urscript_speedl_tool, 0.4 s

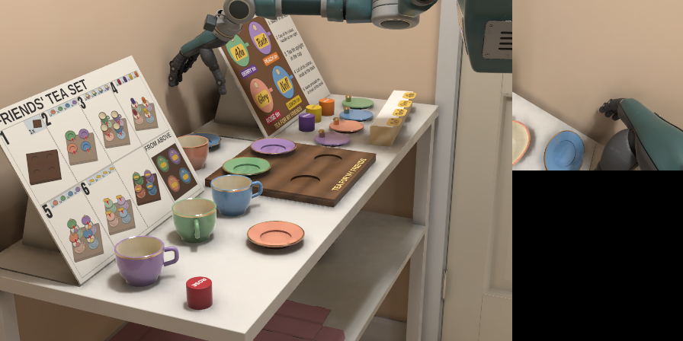R -139 509 1825, -2 100 2, -89 -3 46, 96, tips 15 -17 121, 21 110 121, 4 111 123, -13 112 119, -28 107 100. Base. Camera 1433, -1 36 93, 100 2 0

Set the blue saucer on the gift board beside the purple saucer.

speedl(in_tool([0.005, -0.003, 0.130, 0.00, 0.00, -0.02]), a=5)
rq_move(0)
set_thumb([0.000, 0.000, 0.000])
set_index([0.000, 0.000, 0.000])
set_middle([0.000, 0.000, 0.000])
set_ring([0.000, 0.000, 0.000])
set_little([0.000, 0.000, 0.000])
set_base([0.000, 0.000, 0.000])
